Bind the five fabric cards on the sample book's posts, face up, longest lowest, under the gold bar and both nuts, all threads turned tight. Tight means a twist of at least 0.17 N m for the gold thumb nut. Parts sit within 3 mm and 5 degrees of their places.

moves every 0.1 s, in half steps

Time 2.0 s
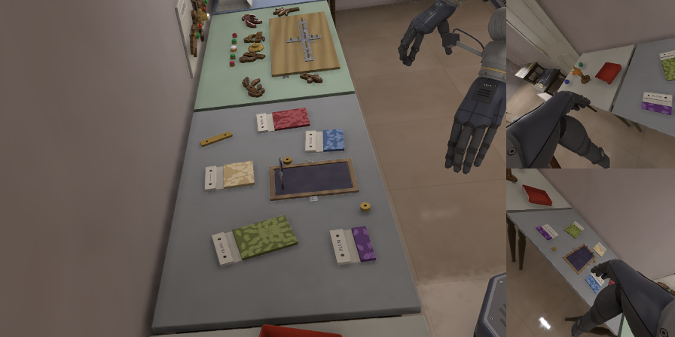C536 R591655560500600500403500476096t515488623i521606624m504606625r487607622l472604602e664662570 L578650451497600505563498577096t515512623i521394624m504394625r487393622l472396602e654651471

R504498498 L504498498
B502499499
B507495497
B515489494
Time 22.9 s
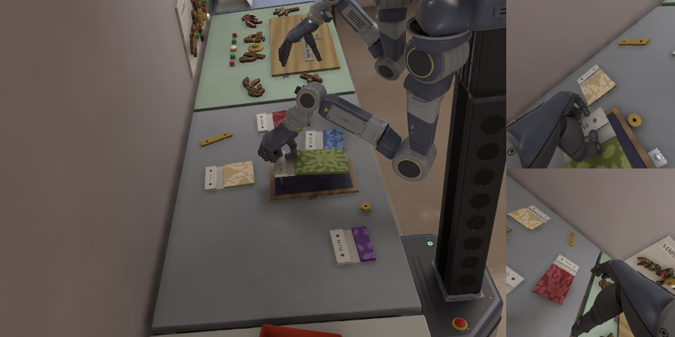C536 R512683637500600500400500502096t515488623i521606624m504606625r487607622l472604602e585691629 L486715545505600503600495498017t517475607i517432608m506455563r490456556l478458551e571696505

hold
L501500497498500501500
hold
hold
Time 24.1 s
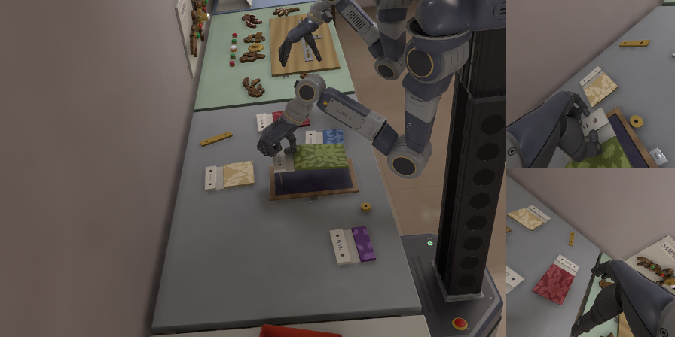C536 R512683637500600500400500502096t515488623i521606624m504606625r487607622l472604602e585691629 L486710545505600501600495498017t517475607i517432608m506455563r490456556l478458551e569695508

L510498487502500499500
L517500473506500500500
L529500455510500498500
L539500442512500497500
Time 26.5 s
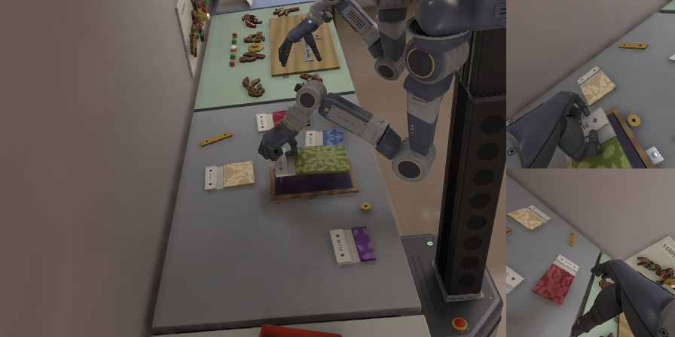C536 R512683637500600500400500502096t515488623i521606624m504606625r487607622l472604602e585691628 L486712545506599509600494498017t517475607i517432608m506455563r490456556l478458551e570696505

hold
hold
hold
L501502497501500502500
L501504497499500503500
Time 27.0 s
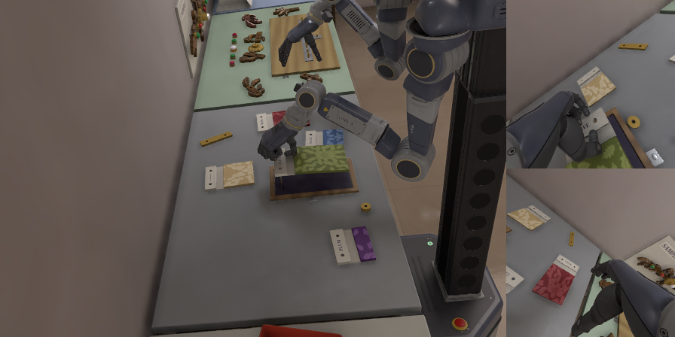C536 R512683637500600500400500502096t515488623i521606624m504606625r487607622l472604602e585691628 L486713545506599509600495498017t517475607i517432608m506455563r490456556l478458551e570696505

L504506498
L504506498
L504504498
hold
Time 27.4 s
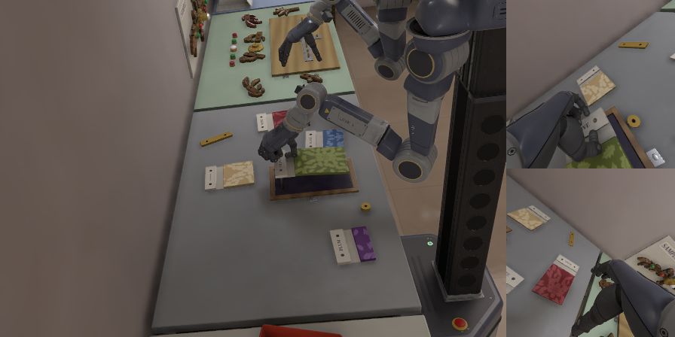C536 R512683637500600500400500502096t515488623i521606624m504606625r487607622l472604602e585691629 L486714545505600508600495498017t517475607i517432608m506455563r490456556l478458551e571696504

L502500499
L500500500503500501500
hold
L500498496
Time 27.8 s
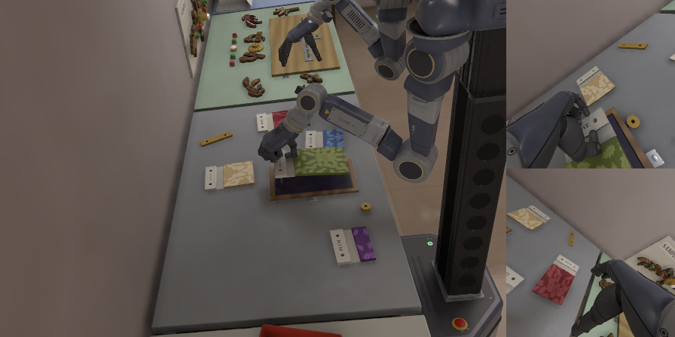C536 R512683637500600500400500502096t515488623i521606624m504606625r487607622l472604602e585691629 L486714545505599509600495498017t517475607i517432608m506455563r490456556l478458551e571696504

hold
L503500497
hold
L502500499498502501500
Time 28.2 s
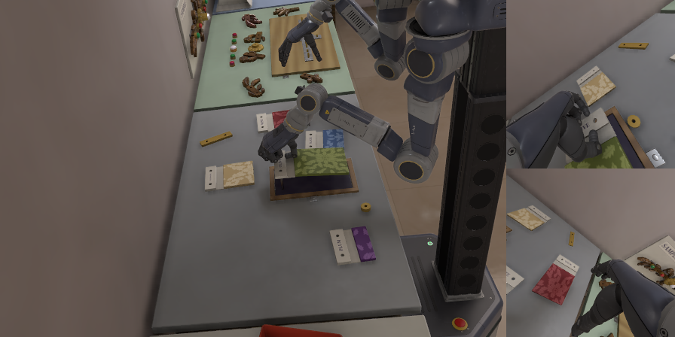C536 R512683637500600500400500502096t515488623i521606624m504606625r487607622l472604602e585691629 L486714545505599509600495498017t517475607i517432608m506455563r490456556l478458551e572696504

L503502501494500500500
L503506501491500499500
L502506499491500499500
L500506500492500501500
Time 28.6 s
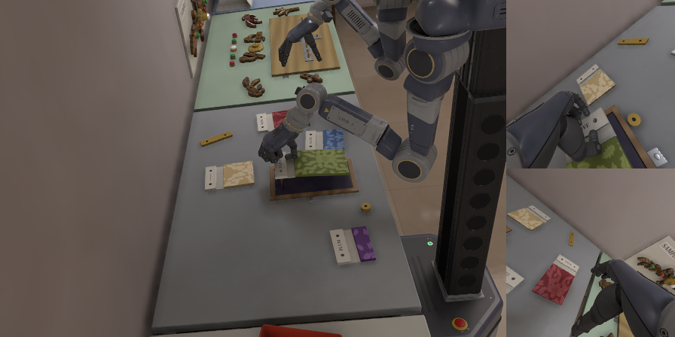C536 R512683637500600500400500502096t515488623i521606624m504606625r487607622l472604602e585691629 L486716545505600504600495498017t517475607i517432608m506455563r490456556l478458551e571696505

hold
L502500499
hold
hold
L502506499
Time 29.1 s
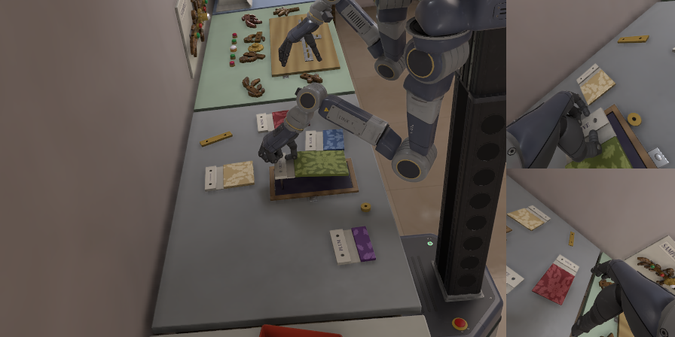C536 R512683637500600500400500502096t515488623i521606624m504606625r487607622l472604602e585691629 L486716545504600501600496498017t517475607i517432608m506455563r490456556l478458551e571696505

L502516499
L503522497
L503524497
L501526497
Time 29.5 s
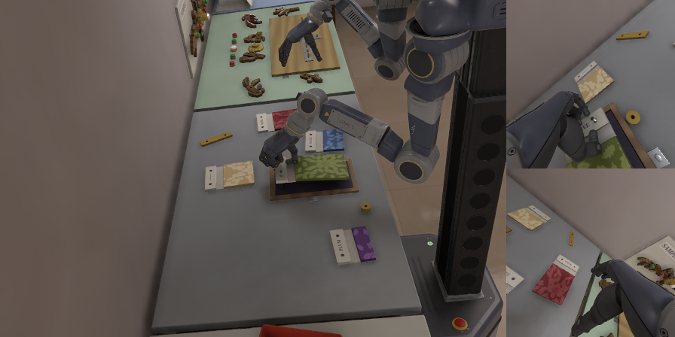C536 R512683637500600500400500502096t515488623i521606624m504606625r487607622l472604602e585691629 L486721545504600501600496498017t517475607i517432608m506455563r490456556l478458551e572696503

L502526499
L502526499
L502524499
L501522497
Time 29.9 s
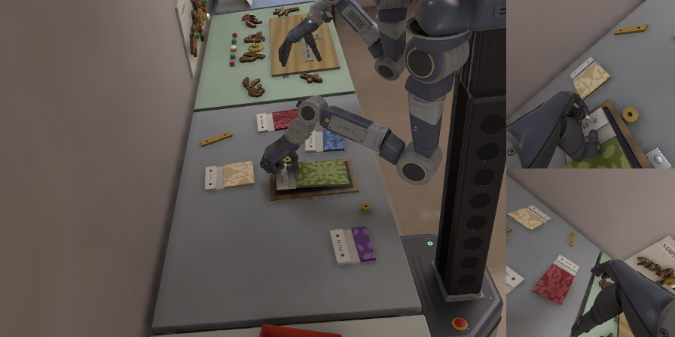C536 R512683637500600500400500502096t515488623i521606624m504606625r487607622l472604602e585691629 L486727545504600501600496498017t517475607i517432608m506455563r490456556l478458551e573696502

L501518497t500491497i501509496
L502512499t500497499i500503499
L502506499t500501500i500499500
Lt500502500i500498500
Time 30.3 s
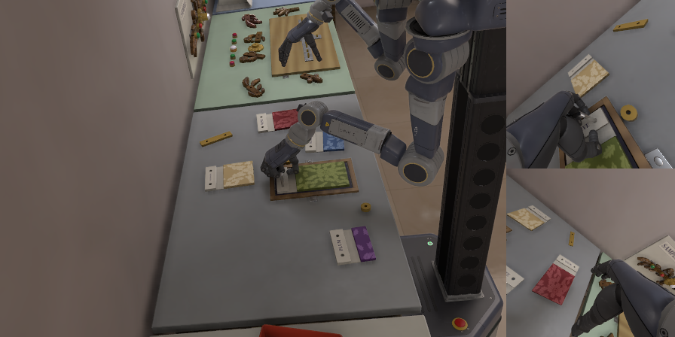C536 R512683637500600500400500502096t515488623i521606624m504606625r487607622l472604602e585691629 L486729545504600502600496498017t517475607i517432608m506455563r490456556l478458551e574697501

Lt500503500i500497500
Li500497500m500500501
Lm500501505r500500503l500500503
Lm500502507r500502506l500501503
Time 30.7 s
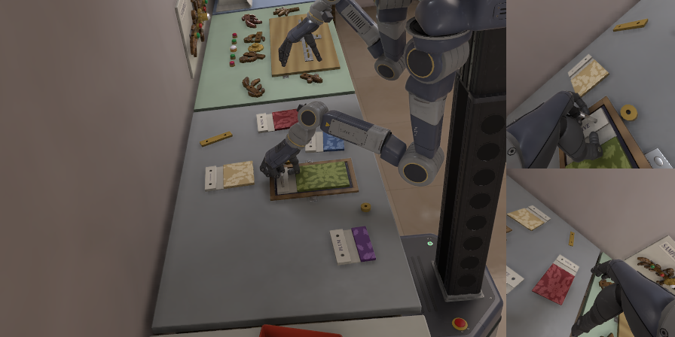C536 R512683637500600500400500502096t515488623i521606624m504606625r487607622l472604602e585691629 L486730545504600502600496498022t517478607i517428608m506455564r490457557l478459552e574697501

Lm500502508r500503507l501502506
Lm500500506r500501504l501501503
Ri499500500m500493500r500499500 Lr500500502l500500503
Ri497500500m500467494r500480501l501492504 Lm500499502r500500502l500500502
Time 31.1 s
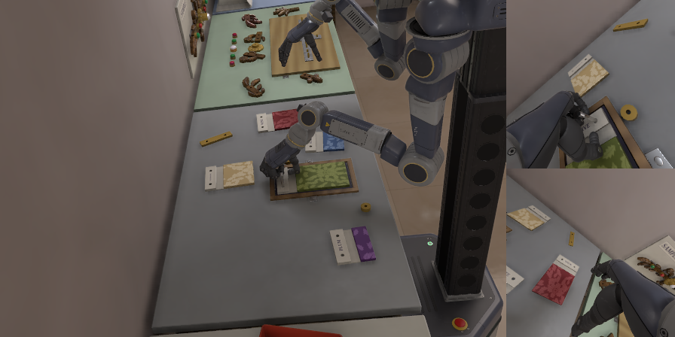C536 R512683637500600500400500502096t515488623i521606624m504605625r487606622l472604602e585691629 L486730545504600502600496498022t517479607i517428608m506456573r490459563l478460557e574697501

Ri495500500m501445473r501448487l503463506 Lr500501503
Ri495500500m502449457r502437457l507439486 Lm500500501
Rm502472461r502458447l506447460 Ll501500501
Rm501491478r502486461l505473456
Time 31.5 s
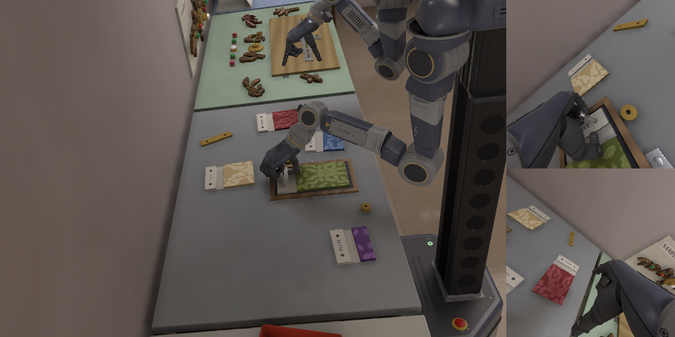C536 R512683637500600500400500502072t515488623i515605624m506545585r489540583l478543590e585691629 L486730545504600502600496498022t517479607i517428608m506456574r490460566l478460559e574697501

Rm500497492r501499487l501496474
Rm500500494r500500498l500500491 Ll500501501
Rr500500498
Rr500501497l500500498
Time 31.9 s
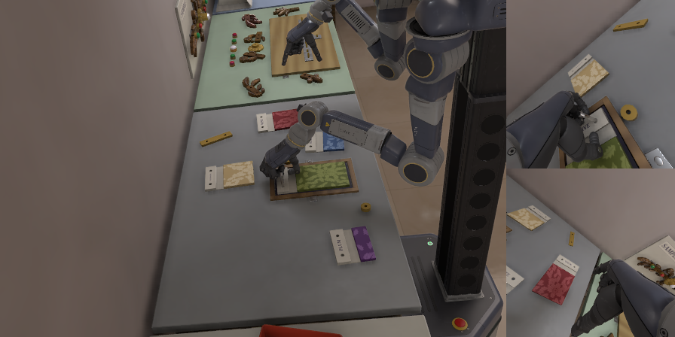C536 R512683637500600500400500502072t515488623i515605624m506544575r490540569l479538563e585691629 L486730545504600502600496498022t517479607i517428608m506456574r490460566l479461560e574697501

R501500497t500503501i500492502r500500497l500501497 L502498499t499500500i499500500
R493504494502500504500t500511502i500483500 L502486499
R482512488502498510500t500511501i500484497r500500499l500500498e494518455 L501470497
R464524476504498520500t500512500i500488491e482530397 L501448497
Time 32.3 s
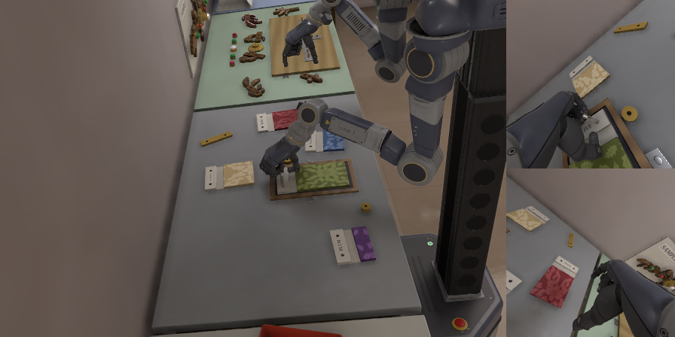C536 R509685637497600500400497501055t515497625i515589624m506544574r490540566l479539560e584693624 L486727545504600501600496498022t516479607i517428608m506456574r490460566l478461560e573697502

R445538467505498528500t500509497i501488484e479530353 L501426497
R434550463505498526500t500510491i501489486e489514357 L501414493501502502500
R429558461504496520500t500512483i501491492e499502396 L502414484500502504500
R423560461503496507500t500510485i500498498 L502432458500504515500
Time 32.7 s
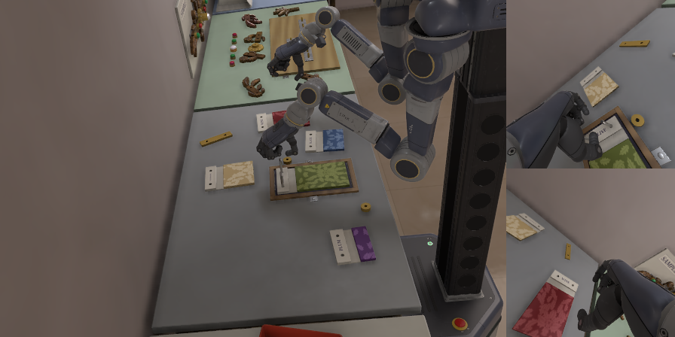C536 R495695629479598503402479499034t516511616i516575608m506544574r490540566l478539560e582697597 L486709543502600502600498497022t516479607i517428608m506456574r490460566l478461560e569696506

R423566461502496495500t501510490i501497500 L498452429501508528500
R423568463499498483500t500504501i501493498m500500499r500500499l501500499 L497466412501510534500
R426572464496498476500t500500499i500498500m501500500r500500501l501500500 L498474408500510537500
R442576475497498473500t500503498i500497499r499500500 L498480403500510537500
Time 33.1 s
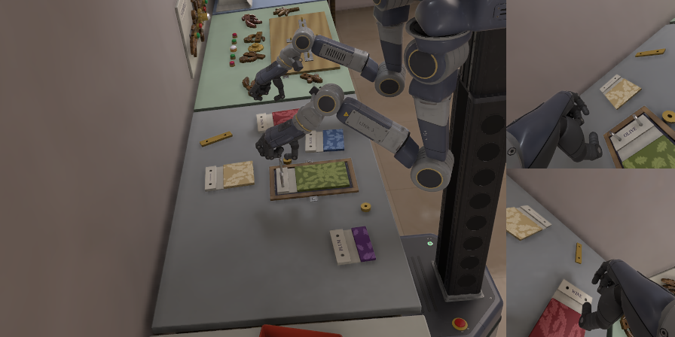C536 R478711621491600502400491496023t516519609i517570607m506544574r490540566l479539559e578696615 L484701526479598503597521491022t516479607i517428608m506456574r490460566l478461560e581697493

R461578486497500477500t501512495i501492497m500500498r500500498l500500498 L496480399500510535500e583480430
R480562493497500484500t501502499i500502500m500500501r500501500l499500500 L495480396498508531500e574476443
R494538496498500490500r500500501l500500501 L496480393497508529500e561476459
R500516500l500500501 L494482389495508524500e542482471
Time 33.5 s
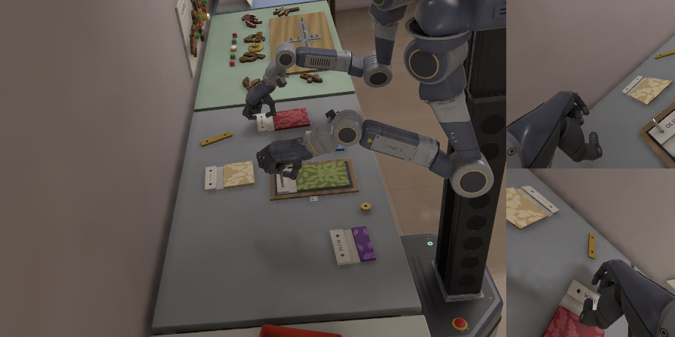C536 R473724619505600500400505495019t517523606i517570607m507544574r490540566l478539559e571693624 L482696503456590504588544484022t516479607i517428608m506456574r490460566l478461560e598692481

L493482390494508518500e521488474
L489484392492506512500e502492475
R502500499 L490486394491504508500
L492488399489504505500
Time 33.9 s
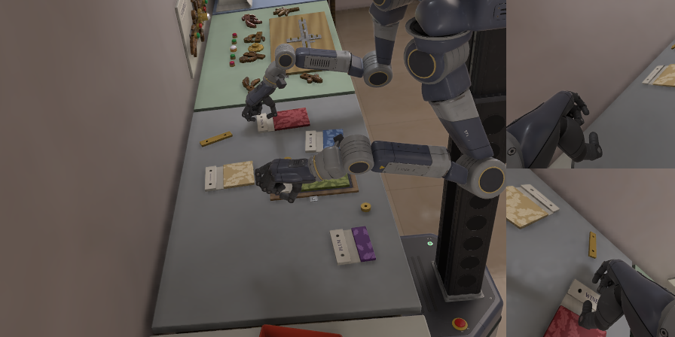C536 R473725619505600500400505496022t517521606i517572607m507544575r490540566l478539560e571693624 L480693479448585501583551477022t516479607i517428608m506456574r490460566l478461560e599690475

L491488408489504505500
L495488431
L497492456497500503500
L500496480496500502500
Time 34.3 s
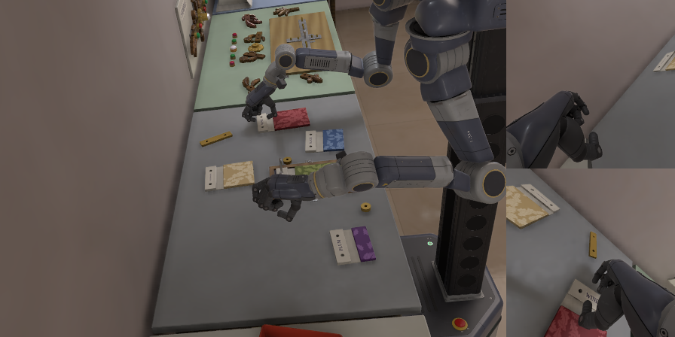C536 R473725619505600500400505496022t517521606i517572607m507544575r490540566l478539560e571693623 L478691464446584498581551472022t516479607i517428608m506456574r490460566l478461560e597688468

L502498495
hold
hold
hold
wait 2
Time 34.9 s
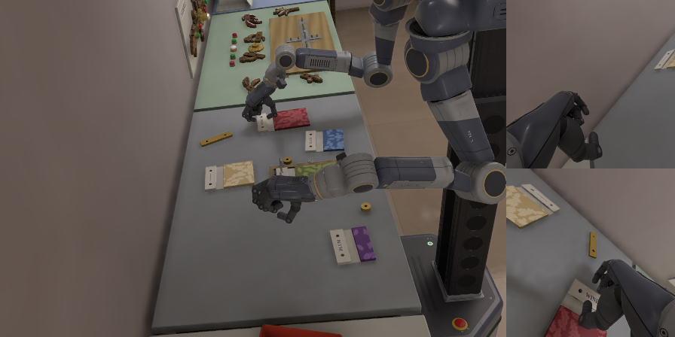C536 R473725619505600500400505496022t517521606i517572607m507544575r490540566l478539560e571693623 L478691463446584497581551472022t516479607i517428608m506456574r490460566l478461560e597688468

R503498501
hold
L503500501
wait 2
R503506501
R503514501
R501520502502500499500
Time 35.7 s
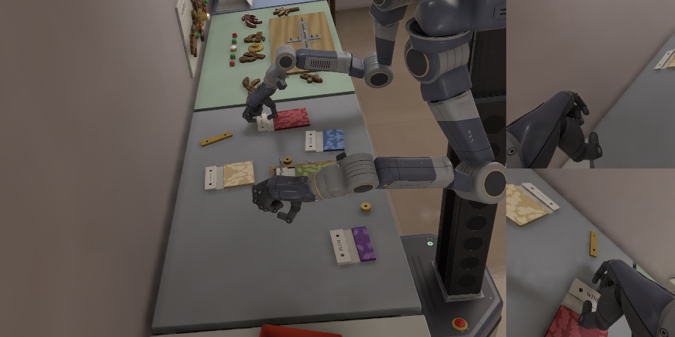C536 R474727619505600500400505496022t517521606i517572607m507544575r490540566l478539560e572693623 L478691463446584497581551472022t516479607i517428608m506456574r490460566l478461560e597688468

R501522502
R500520500
R503516501t500504500i500496500
R503510501t500505500
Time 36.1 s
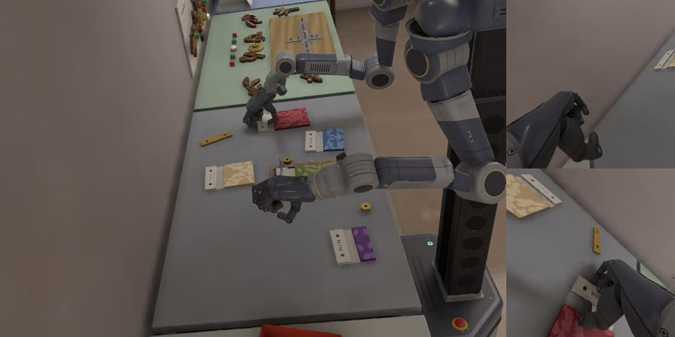C536 R473731619506600501400506496022t517521606i517572607m507544575r490540566l478539560e572694621 L478691463446584497581551472022t516479607i517428608m506456574r490460566l478461560e597688468

R500506500i500496500
Ri500501500
Rt500501500i500499500m500500499r500500499
Rt500505498i501494498m500500497r500500497l501501498
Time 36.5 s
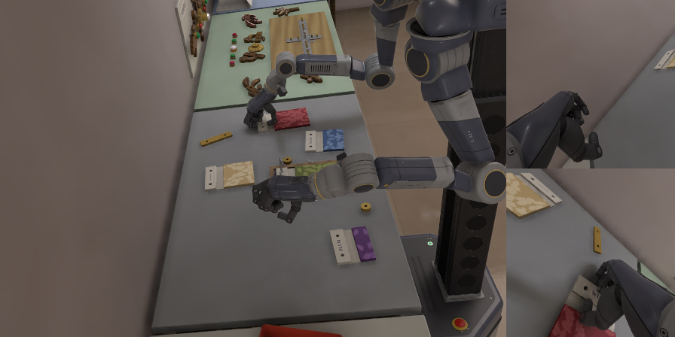C536 R473732619505600501400505496018t517524606i517569607m507544574r490540566l478539559e572694621 L478691463446584497581551472022t516479607i517428608m506456574r490460566l478461560e597688468

Rt500507498i501491497
R503500501i501493498m500500497r500500497l501500497
Rm500500497r500500497l500500498
Rt501510497i502490497m500500497l500500498
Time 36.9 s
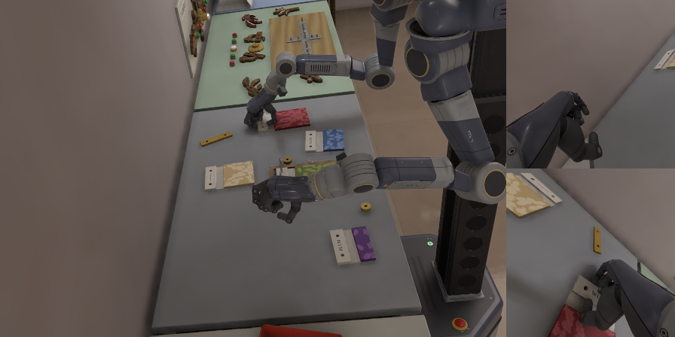C536 R473732619505600501400505496017t517524606i517569607m507544570r490540562l479540556e573694621 L478691463446584497581551472022t516479607i517428608m506456574r490460566l478461560e597688468

Ri502489496m500500497r500500497l501501498
Rt501511497m500500497l501501498
R502490499m500500497r500501497l500501498
R502474499
